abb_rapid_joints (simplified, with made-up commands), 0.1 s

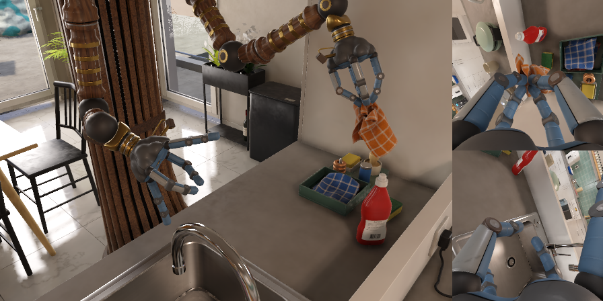R joints 0 -6 32 116 50 -68 30, 648 -387 1134, 83 29 -47, 40 -90 15, 29, tips 0 -25 179, 146 0 157, 0 24 178, -143 0 160. L joints -22 45 17 82 -5 -93 30, 913 51 1281, 52 -18 -84, -79 -47 -38, 9, tips 0 14 177, 13 0 178, 0 -15 177, -13 0 177. Torso joints 631. Base. Camera 1223 -991 1686, -54 69 -48, 80 60 -3
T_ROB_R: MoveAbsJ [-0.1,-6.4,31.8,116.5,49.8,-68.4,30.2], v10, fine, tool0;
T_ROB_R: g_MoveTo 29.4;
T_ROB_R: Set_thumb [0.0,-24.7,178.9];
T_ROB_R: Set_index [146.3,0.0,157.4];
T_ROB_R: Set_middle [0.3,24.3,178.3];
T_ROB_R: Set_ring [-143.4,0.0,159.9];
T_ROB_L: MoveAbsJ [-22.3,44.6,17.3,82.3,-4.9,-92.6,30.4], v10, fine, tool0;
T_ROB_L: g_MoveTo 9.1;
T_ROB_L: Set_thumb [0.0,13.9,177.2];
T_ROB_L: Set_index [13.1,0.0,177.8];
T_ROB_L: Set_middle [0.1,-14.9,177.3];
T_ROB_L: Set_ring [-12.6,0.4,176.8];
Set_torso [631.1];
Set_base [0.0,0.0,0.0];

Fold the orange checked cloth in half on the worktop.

T_ROB_R: g_MoveTo 29.7;
T_ROB_R: Set_thumb [0.0,-24.9,179.0];
T_ROB_R: Set_index [146.3,0.0,157.5];
T_ROB_R: Set_middle [0.3,24.7,178.5];
T_ROB_R: Set_ring [-146.4,0.0,157.0];
T_ROB_L: MoveAbsJ [-24.3,42.6,16.9,85.3,-3.8,-92.4,30.7], v200, fine, tool0;
T_ROB_L: g_MoveTo 0.0;
T_ROB_L: Set_thumb [0.0,-2.9,167.1];
T_ROB_L: Set_index [-13.8,0.0,159.7];
T_ROB_L: Set_middle [0.2,11.1,160.3];
T_ROB_L: Set_ring [11.4,0.4,159.8];
Set_base [0.1,0.0,0.0];
